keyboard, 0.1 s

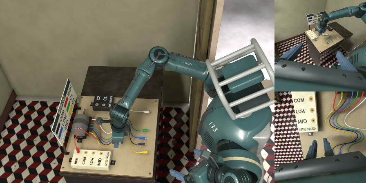R -165 1302 833, -18 98 -2, -5 1 100, 21. L 108 1026 569, -61 52 59, 73 11 67, 110. Base. Camera 1398, -4 75 66, 100 5 0

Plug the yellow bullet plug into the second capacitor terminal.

R> d13 f2 l4
